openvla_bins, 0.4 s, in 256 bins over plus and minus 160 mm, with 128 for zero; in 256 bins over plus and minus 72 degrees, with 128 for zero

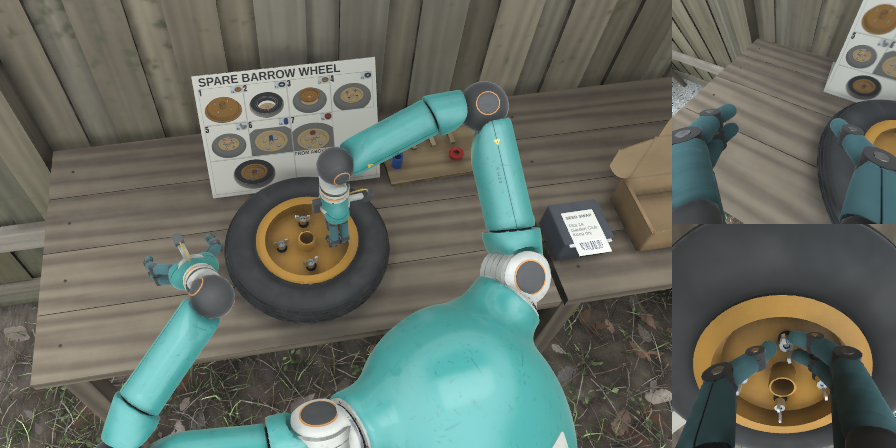R -7 17 1366, -2 54 84, 31 80 -51, 14, tips 0 -16 145, 12 13 146, -12 16 146. L -304 56 1208, -43 -27 86, 85 -42 30, 105, tips 0 62 145, 12 -60 147, -12 -60 147. Base. Camera 1246, 1 -55 -84

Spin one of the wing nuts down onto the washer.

128 118 113 128 128 128 36 128 126 129 128 131 129 128 128 128 128 128 128 128 128 128 211 128 128 128 128 128 128 128 128 128 128 128 128
